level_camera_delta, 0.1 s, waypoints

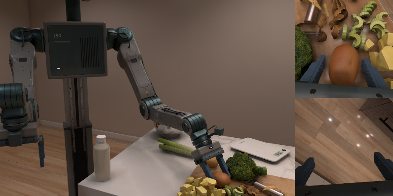R -372 387 765, 0 100 0, 94 0 33, 110. L 251 502 894, 39 79 -47, -78 1 -63, 67. Camera 552, 0 23 97, 100 0 0

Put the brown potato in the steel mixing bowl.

R500500500500500500500 L500500500500500500460
